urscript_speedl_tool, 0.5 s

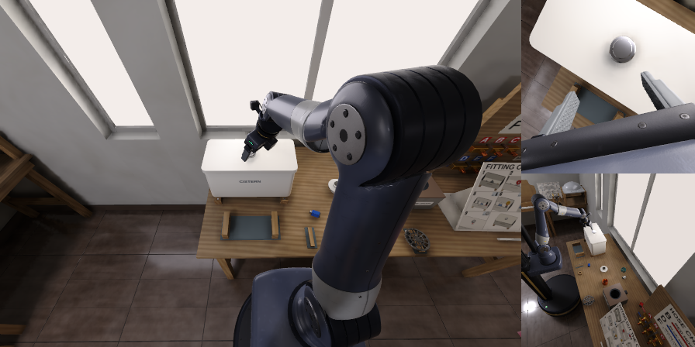R -20 485 501, -29 92 27, 68 0 74, 90. Base. Camera 802, 0 77 63, 100 0 0

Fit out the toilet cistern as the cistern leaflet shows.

speedl(in_tool([-0.019, -0.016, -0.026, -0.01, 0.18, 0.00]), a=5)
rq_move(47)
set_base([0.000, 0.000, 0.000])
